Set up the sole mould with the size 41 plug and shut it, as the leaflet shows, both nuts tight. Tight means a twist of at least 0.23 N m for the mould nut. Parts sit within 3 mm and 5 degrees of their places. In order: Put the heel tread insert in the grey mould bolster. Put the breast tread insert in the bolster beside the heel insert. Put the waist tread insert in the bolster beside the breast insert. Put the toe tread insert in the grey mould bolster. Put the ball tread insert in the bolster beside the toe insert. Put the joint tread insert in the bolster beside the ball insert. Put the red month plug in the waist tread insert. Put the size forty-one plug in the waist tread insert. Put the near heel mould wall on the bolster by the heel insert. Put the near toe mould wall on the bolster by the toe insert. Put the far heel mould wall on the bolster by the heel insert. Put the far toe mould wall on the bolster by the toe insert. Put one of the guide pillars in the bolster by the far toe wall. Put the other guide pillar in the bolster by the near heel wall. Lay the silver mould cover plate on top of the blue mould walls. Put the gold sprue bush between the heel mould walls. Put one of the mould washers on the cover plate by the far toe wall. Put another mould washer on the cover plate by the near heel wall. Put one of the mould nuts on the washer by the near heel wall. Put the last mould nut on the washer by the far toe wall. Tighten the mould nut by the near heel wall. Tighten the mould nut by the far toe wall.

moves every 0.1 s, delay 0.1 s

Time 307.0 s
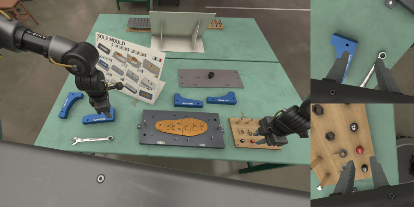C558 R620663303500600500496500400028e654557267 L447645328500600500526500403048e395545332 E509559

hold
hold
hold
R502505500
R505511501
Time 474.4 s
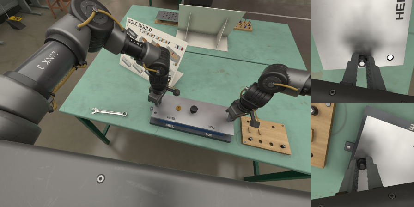C558 R595661326500600500401500490016e637567291 L504661348500600500432500426016e458551341 E509559

R499499500500555500510 L498499500500554501510
R499499500500536500500 L498499500500535501500
hold
hold
R499500500500496500500 L500499500500496500500
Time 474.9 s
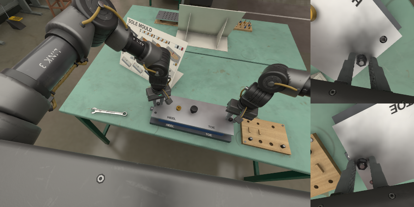C558 R595661327500600500409500541026e637570290 L504661348500600500405499469026e461547340 E509559

R500500499500477500500e499494503 L500500500500478500500
R500500499500457500500 L500500500500457500500
R500500500500445500500 L500500500500444500500
R499500500500443500500 L500500500501442500500
R500500500500441500500e499491504 L499500500501442500500
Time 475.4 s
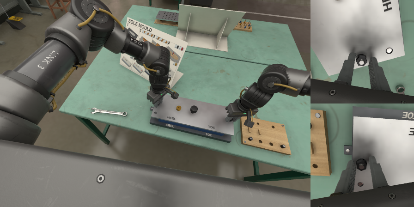C558 R595661326500600500403500474026e637567291 L504661348500600500446500416026e457553341 E509559

R500499500500442500500 L500500500500442500500
R500499500500442500500 L500500500500442500500
R500499500500443500500 L500500499500443500500
R500500500500442500500 L500500500500442500500
R500500500500442500500e498492504 L500500500500442500500
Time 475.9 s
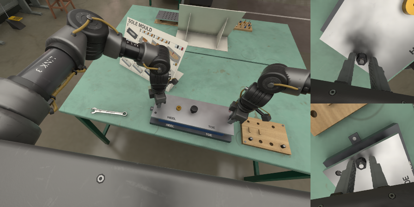C558 R595661326500600500460500408026e636564293 L504661348500600500532500405026e453559341 E509559

R500500500500441500500 L500500500500442500500
R500500500500442500500 L500500500500442500500
R500500500500442500500e498490504 L500500500500441500500
R500500500500442500500 L500500500500442500500e497508499
R500499500500441500500 L500500499500442500500e500501500
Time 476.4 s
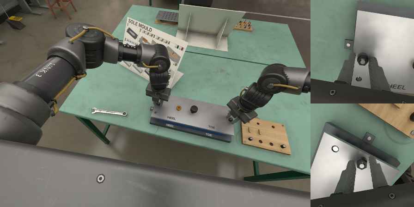C558 R595661327500600500557500418026e635560294 L504661348500600499598500478026e449567341 E509559

R500499499500442500500 L500500499500443500500
R500499500500442500500 L500500500500442500500e500501500
R500500500500443500500 L499500500500443500500e500501500
R500500500500442500500 L500499500500442500500e501499500
R500500500500442500500 L500500499500441500500e502500500
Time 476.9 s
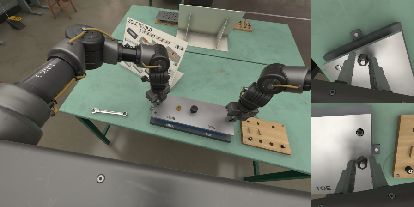C558 R595661327500600500600500504026e634556296 L504661348500600500572500570026e449568340 E509559

R500500500500442500500e499498501 L500500500500441500500e501500500
R500500500500441500500 L500500500500441500500e500501500
R500499500500442500500e500499500 L500500500500442500500e501500500
R500499500500442500500e501503498 L500500500500442500500e501498500
R500500499499442500500 L500500500500442500500e501498500
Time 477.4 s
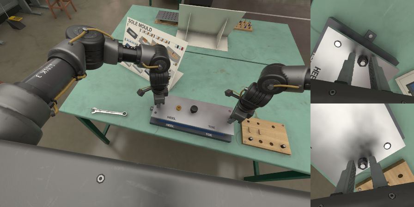C558 R595661327500600500541500591026e633554297 L504661348500600501469499595026e449568340 E509559

R500500499499445500500 L500500500500445500500e501499500
R500500500500464500500 L500500500500465500500
L499499500500485500500
hold
R499500500500500500474 L500500499500500500474
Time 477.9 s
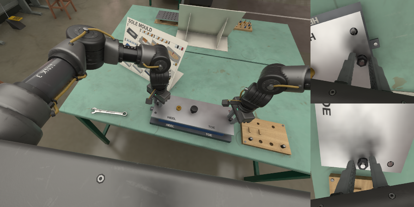C558 R595661326500600500490500600026e633553298 L504661348500600501425499567026e449568340 E509559

hold
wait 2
L500500500
hold
hold
R500500499500522500500 L500500500500523499500
